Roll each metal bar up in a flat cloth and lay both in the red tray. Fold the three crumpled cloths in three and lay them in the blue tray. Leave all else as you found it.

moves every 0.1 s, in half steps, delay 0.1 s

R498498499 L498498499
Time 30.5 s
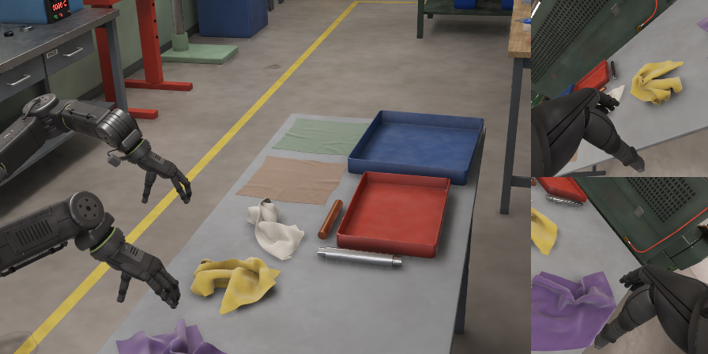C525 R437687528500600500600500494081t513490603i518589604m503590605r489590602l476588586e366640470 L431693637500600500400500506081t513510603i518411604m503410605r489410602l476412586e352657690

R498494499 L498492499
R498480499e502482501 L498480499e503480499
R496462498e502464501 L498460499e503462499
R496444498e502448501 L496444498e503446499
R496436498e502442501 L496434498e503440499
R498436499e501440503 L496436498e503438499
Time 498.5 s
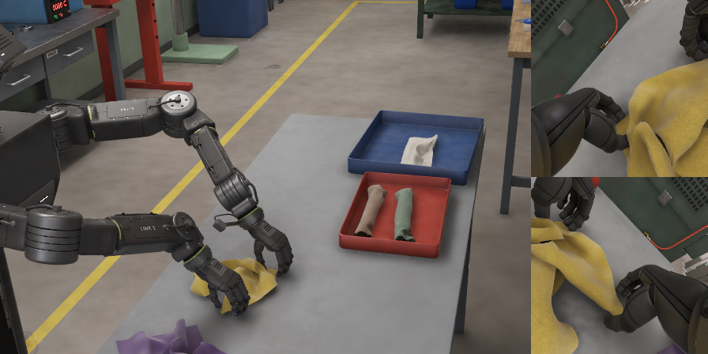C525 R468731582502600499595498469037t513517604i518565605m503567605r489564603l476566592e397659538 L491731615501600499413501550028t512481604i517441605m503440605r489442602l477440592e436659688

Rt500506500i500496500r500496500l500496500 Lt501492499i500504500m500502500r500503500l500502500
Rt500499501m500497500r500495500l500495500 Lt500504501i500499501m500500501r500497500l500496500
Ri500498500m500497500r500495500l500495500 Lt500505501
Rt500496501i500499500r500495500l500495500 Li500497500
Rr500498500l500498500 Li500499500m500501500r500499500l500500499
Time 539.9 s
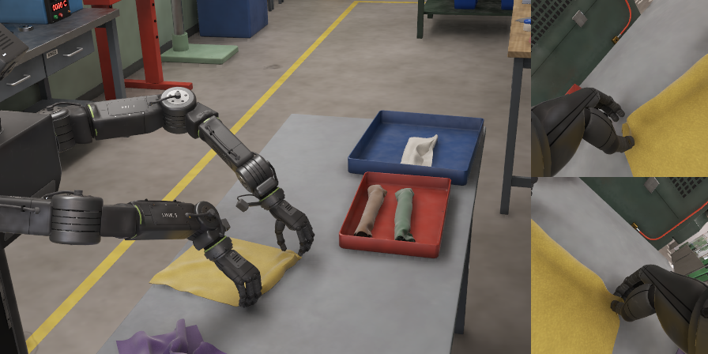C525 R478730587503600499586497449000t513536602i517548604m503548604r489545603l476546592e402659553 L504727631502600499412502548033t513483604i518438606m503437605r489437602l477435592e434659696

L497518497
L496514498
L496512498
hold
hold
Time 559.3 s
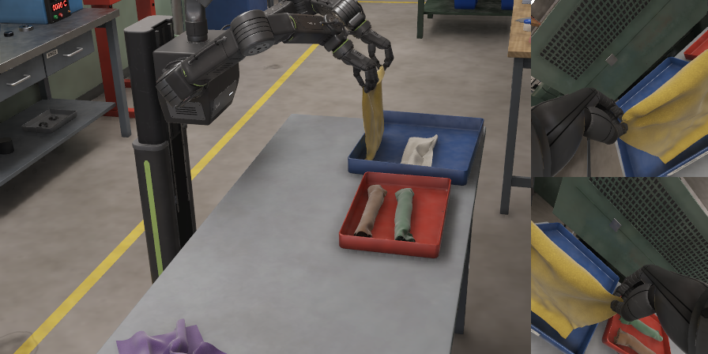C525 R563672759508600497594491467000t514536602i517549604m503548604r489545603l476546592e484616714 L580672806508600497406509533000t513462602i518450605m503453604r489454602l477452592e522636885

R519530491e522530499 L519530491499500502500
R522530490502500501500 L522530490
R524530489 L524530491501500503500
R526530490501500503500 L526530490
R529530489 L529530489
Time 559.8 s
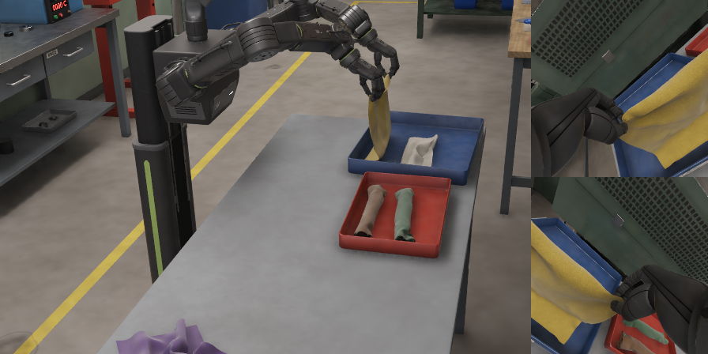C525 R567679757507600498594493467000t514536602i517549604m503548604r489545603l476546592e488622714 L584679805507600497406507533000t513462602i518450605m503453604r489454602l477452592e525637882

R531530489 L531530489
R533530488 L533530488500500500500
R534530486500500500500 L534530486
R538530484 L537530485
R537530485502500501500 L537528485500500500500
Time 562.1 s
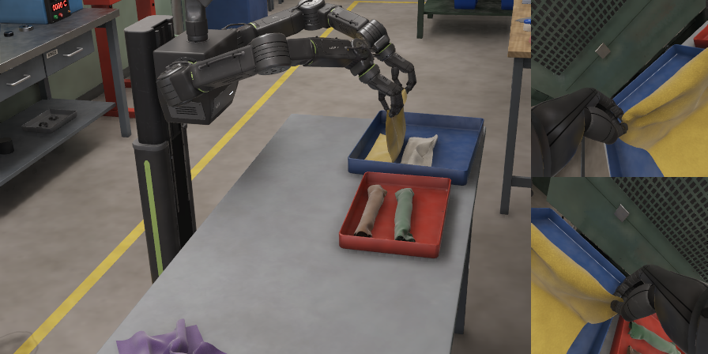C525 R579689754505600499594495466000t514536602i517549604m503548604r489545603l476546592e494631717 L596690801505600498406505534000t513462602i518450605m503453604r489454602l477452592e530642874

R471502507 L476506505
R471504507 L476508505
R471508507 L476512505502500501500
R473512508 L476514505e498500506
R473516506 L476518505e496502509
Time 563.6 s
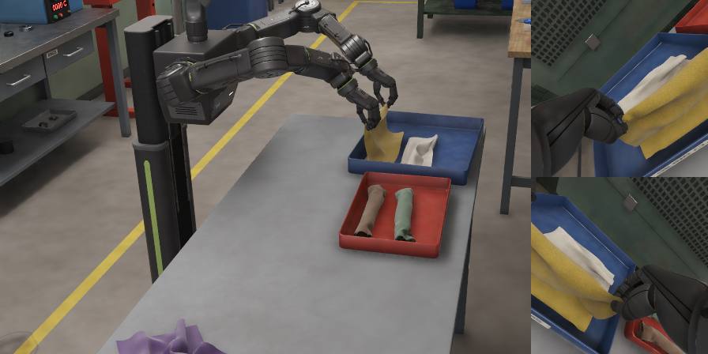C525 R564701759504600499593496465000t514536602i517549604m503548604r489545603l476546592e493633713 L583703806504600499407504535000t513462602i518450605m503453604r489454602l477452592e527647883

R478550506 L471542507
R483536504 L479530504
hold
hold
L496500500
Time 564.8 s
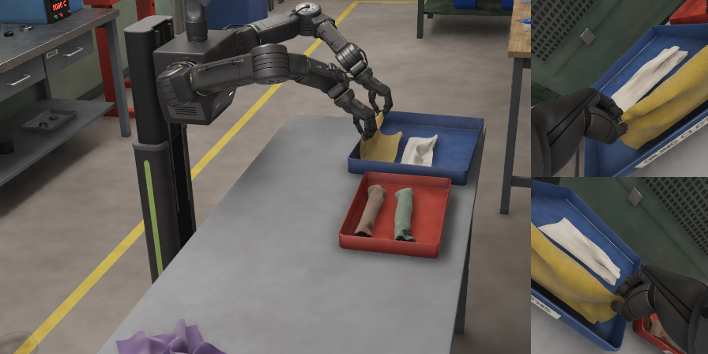C525 R563707759504600499593496465000t514536602i517549604m503548604r489545603l476546592e494637712 L581708806504600499407504535000t513462602i518450605m503453604r489454602l477452592e527649883

R552442481 L555446478e513480464
R546446485 L550450480
R541450485499500497500 L545456482499500497500
R535456485 L541460485
R530462487 L536466487
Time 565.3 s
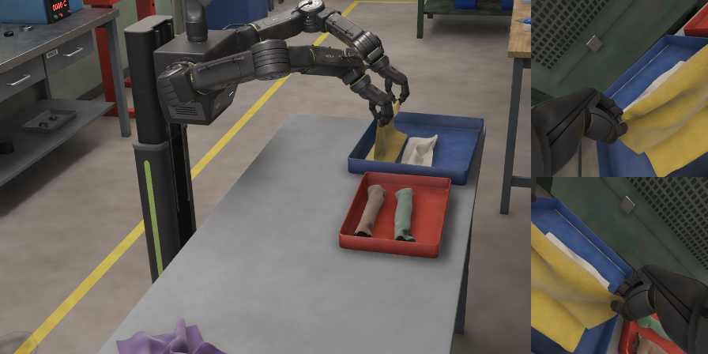C525 R574696756503600499594496465000t514536602i517549604m503548604r489545603l476546592e495635715 L592698802503600499407503535000t513462602i518450605m503453604r489454602l477452592e530645876

R526468490 L530472487
R521474492 L524478491499500497500
R516478494 L518482493
R509484495e502496510 L513486495
R506490496499500497500 L506490496
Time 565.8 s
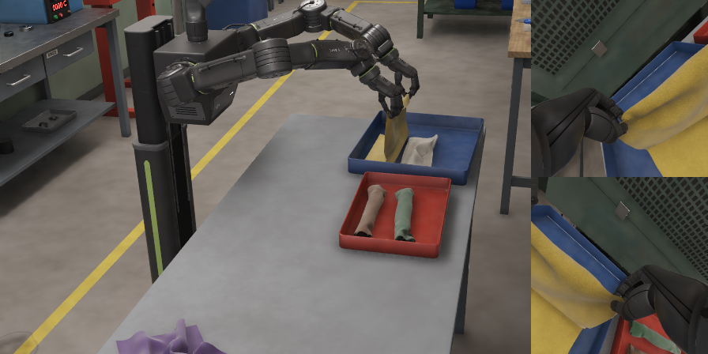C525 R580690754504600498593496465000t514536602i517549604m503548604r489545602l476546592e495634717 L599693800504600498407505535000t513462602i518450605m503453604r489454602l477452592e531643871

R499496497
R496500500 L496500498
R488506502 L494506499
R486508503 L488510502
R483512504 L486512503
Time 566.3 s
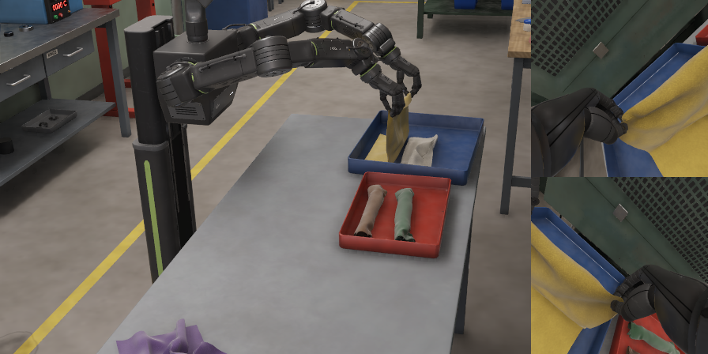C525 R580689754505600498593495465000t514536602i517549604m503548604r489545602l476546592e495633718 L600692800505600498407505535000t513462602i518450605m503453604r489454602l477452592e531643871

R483512504 L485512504
R481514503 L483514504
R481514503502500501500 L483516504
R479516504 L481518505
R478518506 L478520506
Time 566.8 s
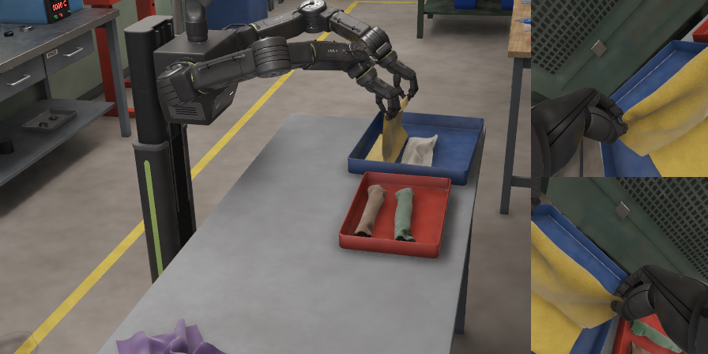C525 R577692755505600498593494465000t514536602i517549604m503548604r489545602l476546592e495634716 L598695801505600498407505535000t513462602i518450605m503453604r489454602l477452592e531645873

R475520507 L475520507
R475522507 L473522508e495500511
R475524507 L473522508501500503500e495500511
R473526506 L471524507
R471528507501500503500 L468526508
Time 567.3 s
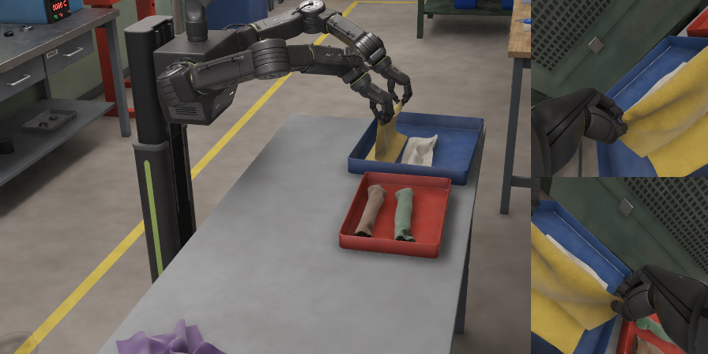C525 R573696756505600498593495465000t514536602i517549604m503548604r489545602l476546592e494634714 L593700802505600498407505535000t513462602i518450605m503453604r489454602l477452592e530645876

R469530506 L466528509
R468530508 L463528510
R468532508e501504498 L462530512
R465534511 L460530511
R465534511 L458532512
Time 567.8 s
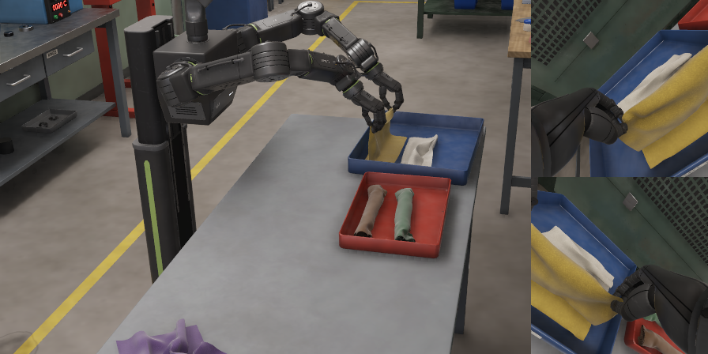C525 R567703758504600499594496465000t514536602i517549604m503548604r489545603l476546592e494636713 L587706804504600498407504535000t513462602i518450605m503453604r489454602l477452592e528647879

R463536510 L455536513
R463536510 L458534512
R473528508 L468524508
hold
L491504500
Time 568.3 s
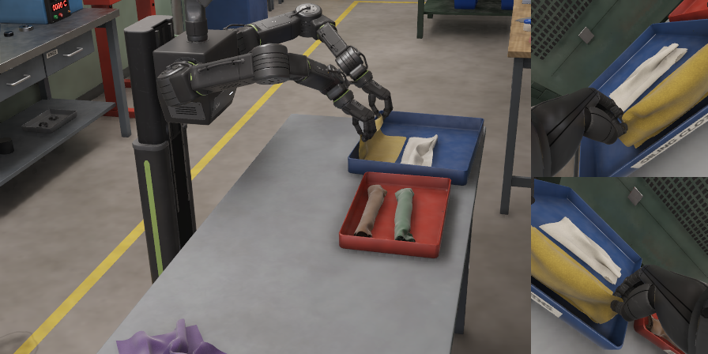C525 R561710760504600499594496465000t514536602i517549604m503548604r489545602l476546592e494637712 L579713807504600498407504535000t513462602i518450605m503453604r489454602l477452592e527651884

R496500498
hold
hold
R506506496499500497500 L506504496501500498500
R516512494498500495500 L513508495500500496500
R524518491497500492500e509532500 L519514491497500492500
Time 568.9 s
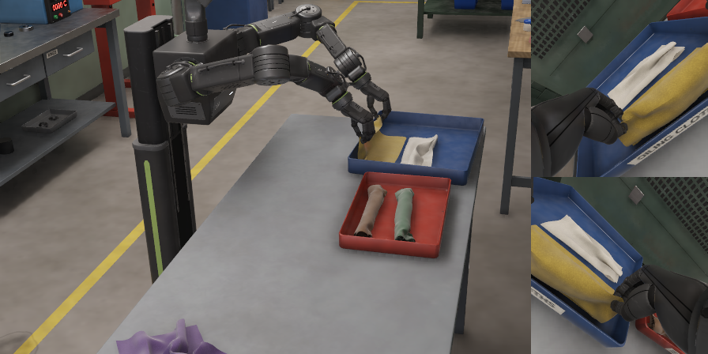C525 R561711760504600499594496465000t514536602i517549604m503548604r489545602l476546592e495638712 L579714807504600499407504535000t513462602i518450605m503453604r489454602l477452592e527651884

R524522489497500492500e510540498 L521514492497500492500
R524522491498500490500 L521516492498500490500
R524522491498500490500 L521516492498500490500
R524520491498500490500 L519516491496500489500
R522522490496500489500e509536504 L519518491495500491500
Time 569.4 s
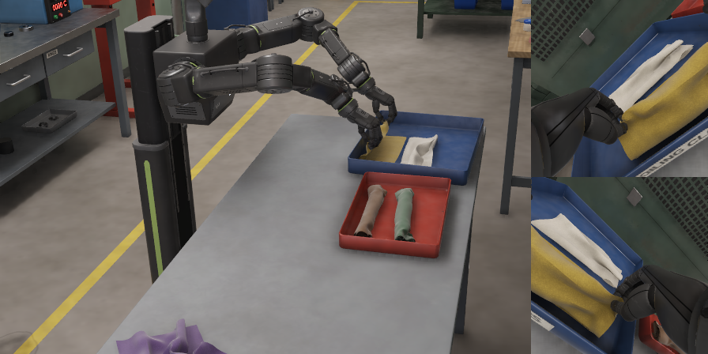C525 R567716758510599497593490465000t514536602i517549604m503548604r489545602l476546592e496644713 L584717805510599497407510535000t513462602i518450605m503453604r489454602l477452592e528654882

R522522490496500489500e508540501 L519518491496500489500e507512488
R521524492495500487500e508546501 L519518491495500487500
R522522490496500485500 L518518493496500485500
R519524491496500485500 L518518493494500484500
R520524489496500485500t501508497 L517518492494500484500
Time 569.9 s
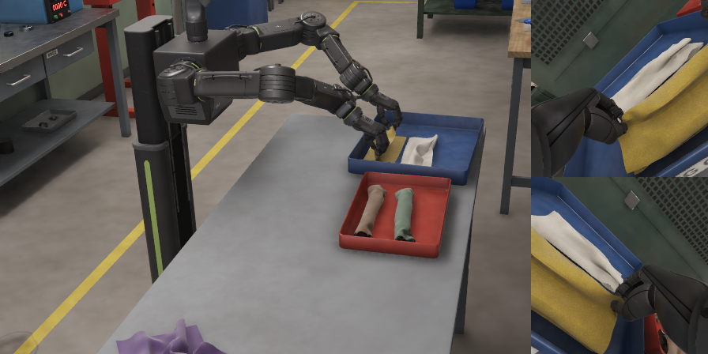C525 R572721756518598493592481466000t514536602i517549604m503548604r489545602l476546592e498651713 L589721804518598493408519535000t513462602i518450605m503453604r489454602l477452592e529657880

R519524491494500484500 L517520492494500484500
R520524489494500484500 L517522492496500485500
R517522490496500485500 L516520494495500487500
R511516494 L509514495496500489500
R504508495498500495500m501498499r500499500
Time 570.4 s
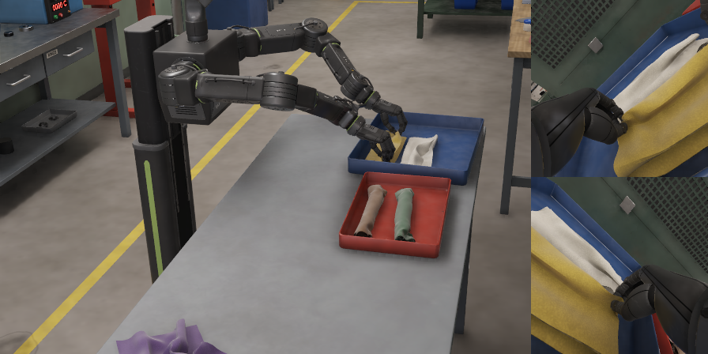C525 R577726754527596490589471466000t514537602i517549605m503548604r489545602l476546592e499657714 L593726802527596490411529534000t513462602i518450605m503453604r489454602l477452592e530662879

hold
hold
hold
R501498498 L501498498
R503498497t500507497i500494498 L503498497
R505498498t500503499i500496499m500499500r500502500l500502500 L504496495t500497499i499505499m501500500r500499500l500499500
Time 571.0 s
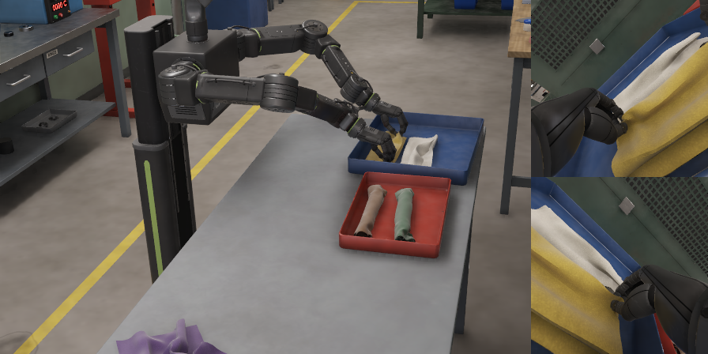C525 R577726754529595489589469467000t514537602i517549605m504548604r489544602l476546592e499658715 L593726802529595489411531534000t513462602i518450605m503453604r489454602l477452592e530664879

R506498496t499496501i501500500m500502500r500506500l500505500 L504496495t500506502i500501500m500497501r500495500l500495500
R506496496t499488502i500505501m500506501r500507499l500510500 L504496495t499513502i500496500m500493501r500491500l499492500
R504496495t499490502i500503501m500504501r500507500l500505500 L503496497t499512502i500498500m500495501r500494500l500494500
R503496497t499487501i500508500m500508500r500509500l501507500 L503496497t500514501i500492500m500492500r500492500l500492500
R503494497t500496500i500502500m500502500r500504500l501502500 L503494499t500505501i500497500m500498500r500497500l501497500
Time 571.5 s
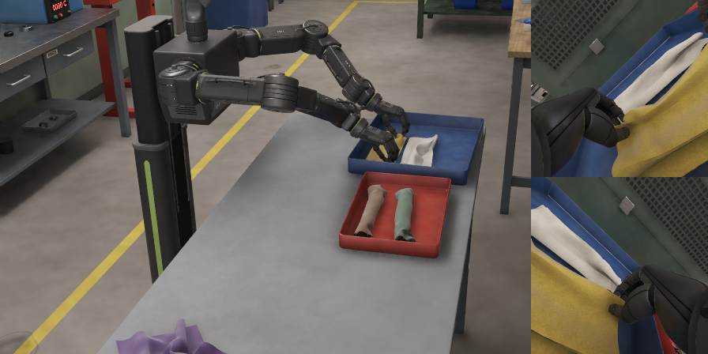C525 R579726753529595489589469467011t513528604i518552605m504552605r489550602l476554592e499658715 L595726801529595489411531534012t513472604i518448605m503447605r489447602l476446592e530664878

Rt500493500i500506500m500506500r500507500l500507500 L503494499t500507500i500493500m500493500r500493500l501493500
R502494496t500499500i500502500m500502500r500502500l500503500 L503492499t500502500i500497500m500497500r500497500l500497500
R501490498502500501500t500494500i500506500m500506500r500506500l500507500 L501490498501500503500t500505500i500495500m500495500r500495500l500495500
R502484496503500503500t500499500i500502500m500502500r500502500l500502499 L501484498502500505500t500502500i500498500m500498500r500498500l500498500
R502474496502500505500t500496500i500504500m500504500r500504500l500504499 L501474498503500508500t500503500i500497500m500497500r500497500l500497500
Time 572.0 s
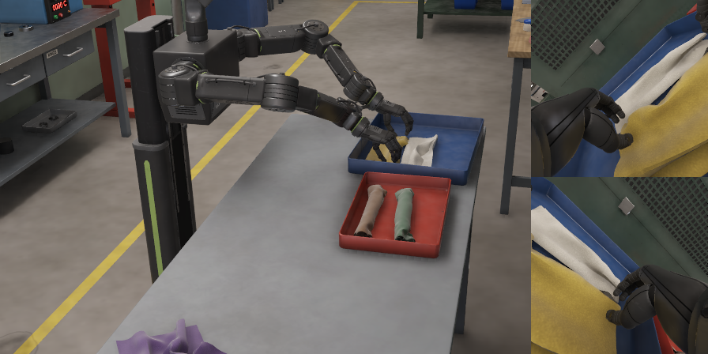C525 R580725753529595489589470467024t513521604i518558605m504558605r489558602l477560592e499658715 L596725801529595489411531534027t513480604i518441605m503441605r489440602l477439592e530663878

R502466496503500508500m500502500 L501466498503500508500t500502500r500498500l500498500e505468493
R501460498503500508500t500497500i500503500m500503500r500503500l500503500e500482500 L501460498503500508500t500502500l500498500e503464493
R499456497503500508500 L500456500504500506500i500499500m500499500r500499500e504466491
R496456498503500508500 L498454499503500508500t500501500l500499500e500464496
R494450498504500511500t500499500r500501500l500501500 L496452500504500511500t500501500m500499500r500499500
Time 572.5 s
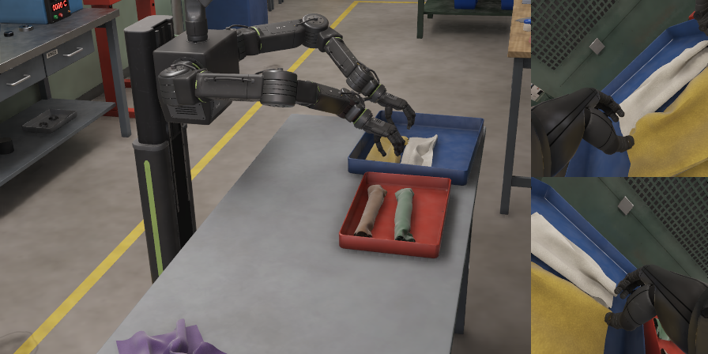C525 R580719753524597491591475466033t512517604i518562605m504563605r489563602l477564591e499654714 L596719801524597491410526534033t512483604i518438605m503438605r489437602l477436592e531657877

R491450500505500513500 L492450503505500513500
R489446500505500513500t500499500i500501500 L489446504505500513500i500499500l500499500
R485444500505500513500 L485442504505500513500
R482440501505500513500m500501500e492464494 L482440505505500513500t500501500
R480436502505500513500e491460496 L480436506505500513500
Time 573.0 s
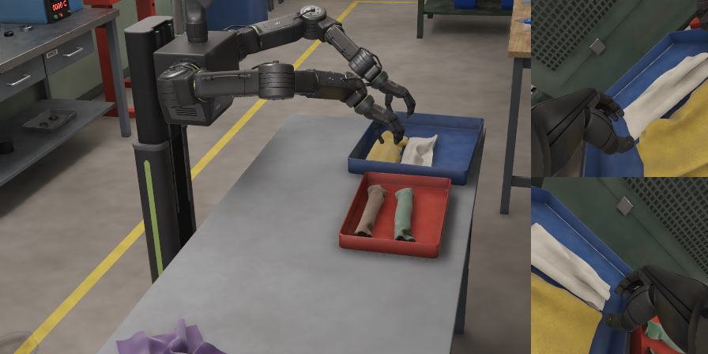C525 R579709753516599494592483465035t512516604i518563605m504563605r489564602l477565591e497648713 L595709802516599494408517535035t512484604i518437605m503437605r489436602l477435592e530650877

R480436502504500511500 L479436508506500511500
R484454502503500508500 L482452505
L490472502502500505500
R494490499
L498496499
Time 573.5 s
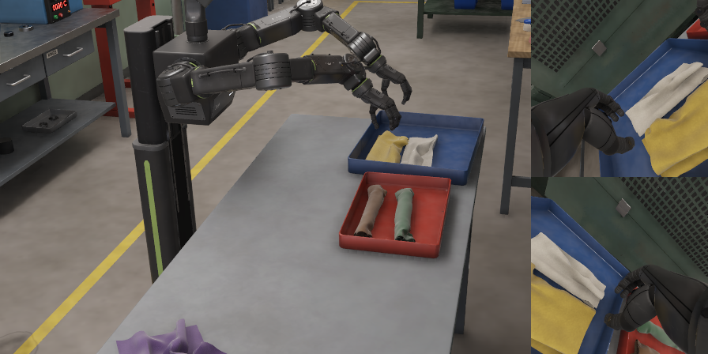C525 R576699754509600497593490465036t512516604i518564605m504564605r489564602l477565591e495642712 L591699804509600497407510535036t512485604i518437605m503437605r489436602l477434592e528644878

hold
hold
hold
R479498489500498500500 L481498483500506500500
R461498479500496500500 L467498466500512500500
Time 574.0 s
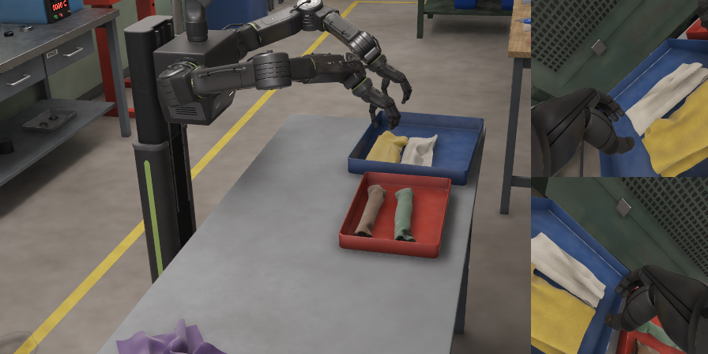C525 R575698754509600497593491465036t512516604i518564605m504564605r489564602l477565591e495641711 L591698804508600497407509535036t512485604i518437605m503437605r489436602l477434592e528644878

R445498472502494501500 L451498453502518501500
R438498467501492503500 L446498448502518501500
R437500469501492503500 L444498448502518501500e508490477
R437500469499492502500 L446500448500518500500
R439500469499492502500 L446500448500520500500
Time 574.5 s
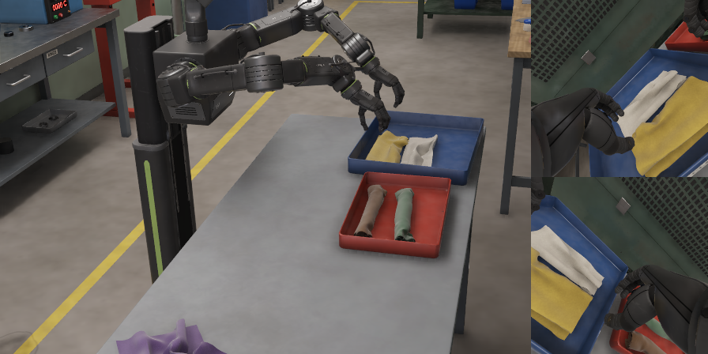C525 R566698748508600498595491469036t512516604i518564605m504564605r489564602l477565591e489640702 L583698795507600497411508545036t512485604i518437605m503437605r489436602l477434592e529643876

R437498469501492503500e457490453 L446500448499520502500
R437498469501492503500 L447498447499520502500
R437500469501492503500 L447498447499518502500
R437500469499492502500 L446498448500518500500
R440500472499492502500 L449498452502518501500
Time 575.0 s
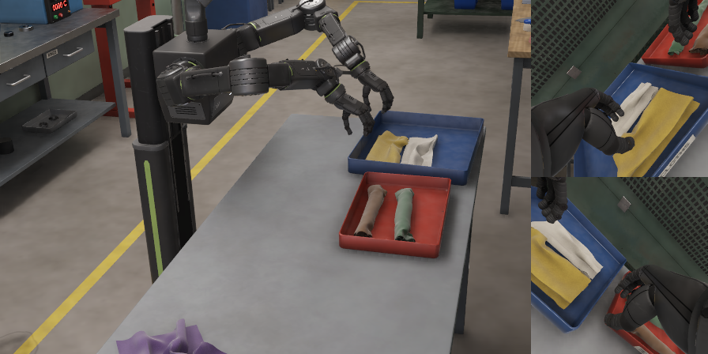C525 R554698742508600498596492474036t512516604i518564605m504564605r489564602l477565591e480638692 L573698784506600496418508556036t512485604i518437605m503437605r489436602l477434592e531642872

R457498479 L462500466
hold
L492500494
R497500501
hold
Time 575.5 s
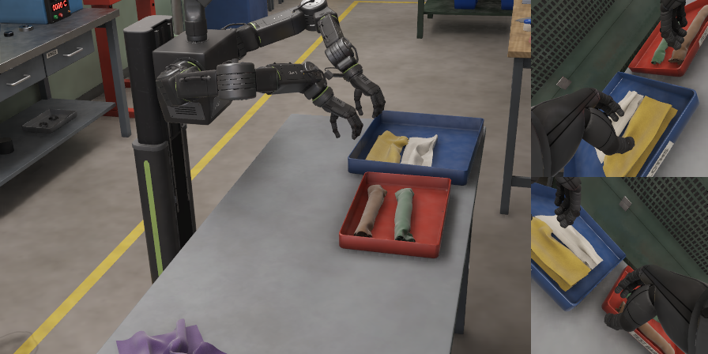C525 R546698738507600498597492478036t512516604i518564605m504564605r489564602l477565591e473639686 L566698778506600496422507563036t512485604i518437605m503437605r489436602l477434592e532641868

hold
B501499498
B502493494
L498498499 B504485487
B506477479
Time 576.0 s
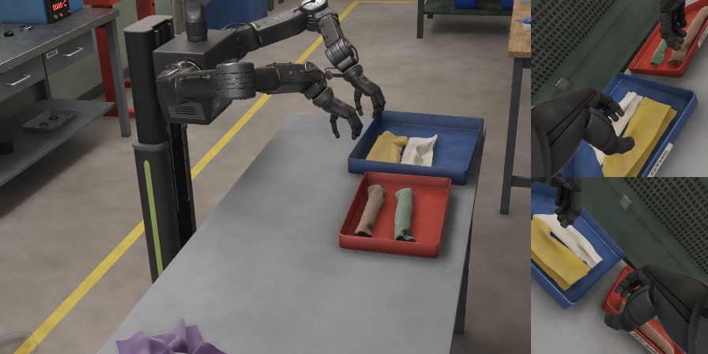C525 R546698737507600498597493477036t512516604i518564605m504564605r489564602l477565591e473639685 L566698776506600496423507563036t512485604i518437605m503437605r489436602l477434592e533641866

B507469472
B509461466
B510454460
B511449454
B512443449
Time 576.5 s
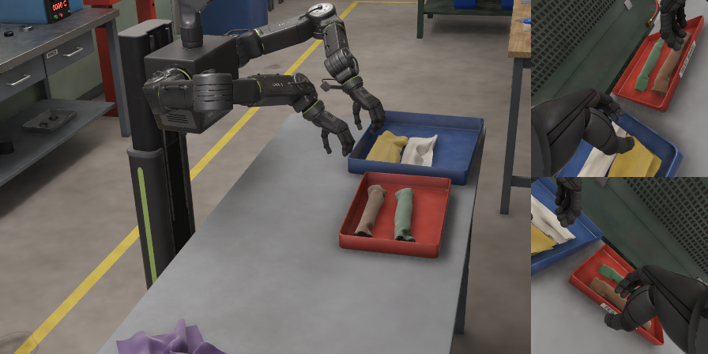C525 R536698706507600497594493466036t512516604i518564605m504564605r489564602l477565591e458639662 L561698743505600495430507571036t512485604i518437605m503437605r489436602l477434592e537641836

B514439446
B514435442
B514432439
B514429438
B515429437
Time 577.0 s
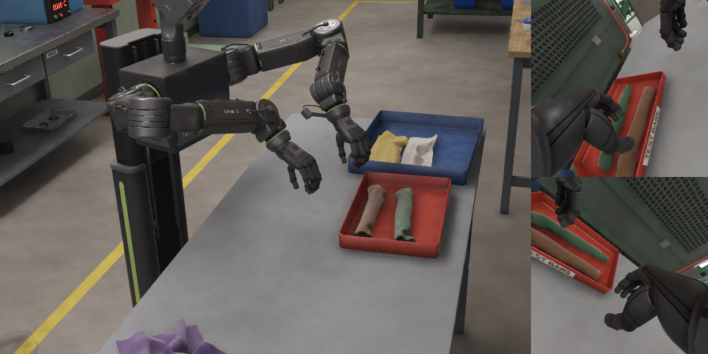C525 R510699652506600496585493448036t512516604i518564605m504564605r489564602l477565591e424639626 L541699683504600494446507584036t512485604i518437605m503437605r489436602l477434592e537641780

B515429437
B514430438
B514432440
B513435442
B513439446
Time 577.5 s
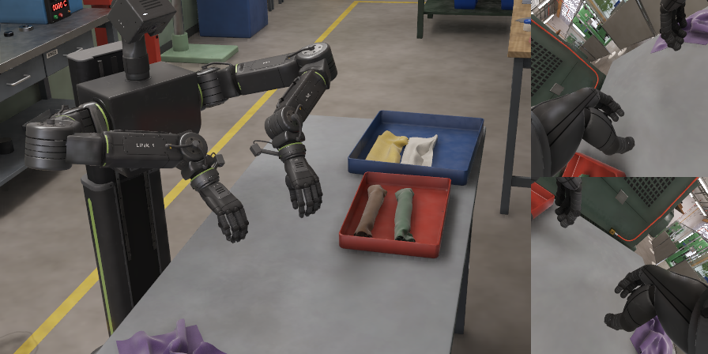C525 R467699600505600495571493430036t512516604i518564605m504564605r489564602l477565591e377639594 L504698623503600494467507594036t512485604i518437605m503437605r489436602l477434592e523641718

B512444450
R500498504500500500500 B511450455
R502498505 B510456461
B509462467
B507470473
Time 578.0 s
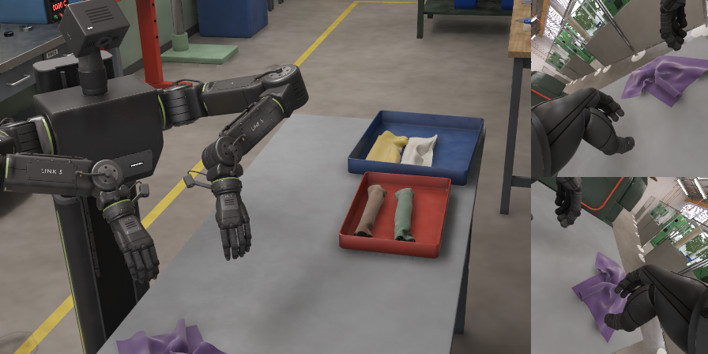C525 R425699567504600494557493418036t512516604i518564605m504564605r489564602l477565591e337639577 L467698583502600494484507599036t512485604i518437605m503437605r489436602l477434592e502641673

B505478480
B504486487
hold
hold
hold
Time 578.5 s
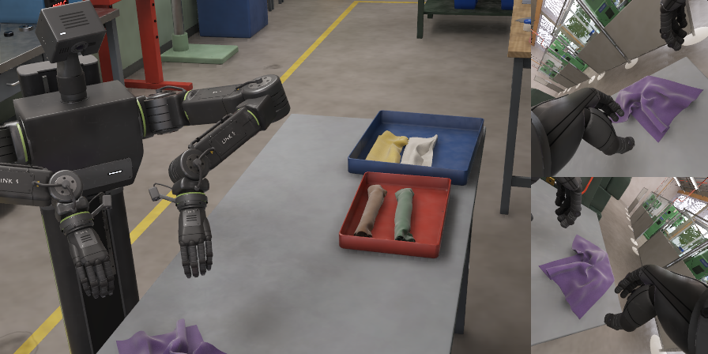C525 R409698557504600494552493415036t512516604i518564605m504564605r489564602l477565591e322639573 L451698570501600493491507599036t512485604i518437605m503437605r489436602l477434592e493641658

hold
hold
hold
hold
hold
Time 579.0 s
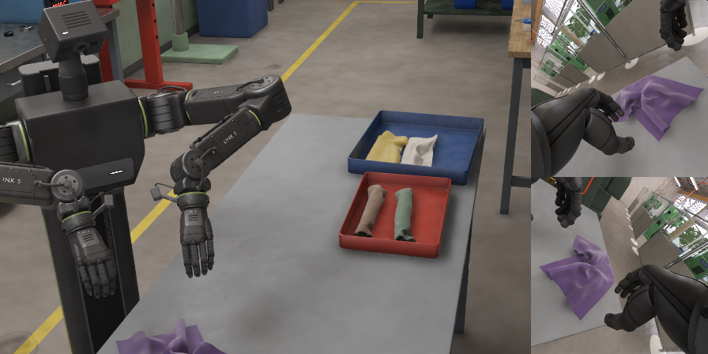C525 R410698557504600494552493415036t512516604i518564605m504564605r489564602l477565591e322639573 L452698570501600493491507599036t512485604i518437605m503437605r489436602l477434592e493641658

L498514499500496500500
L495530496500492500500
L492542492500490500500
L493546491502490501500
L493548491502490501500
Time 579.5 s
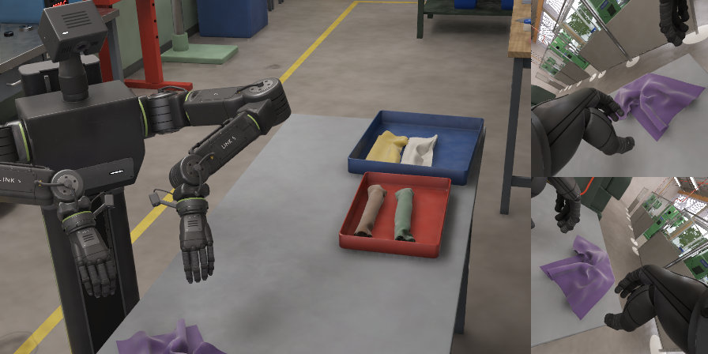C525 R410698557504600494552493415036t512516604i518564605m504564605r489564602l477565591e322639573 L452702570501600493487507599036t512485604i518437605m503437605r489436602l477434592e492643656

L493548491500488500500
L492548492500488500500
L492546492500488500500e484520471
L492546492500490500500e485520474
L492548492500490500500
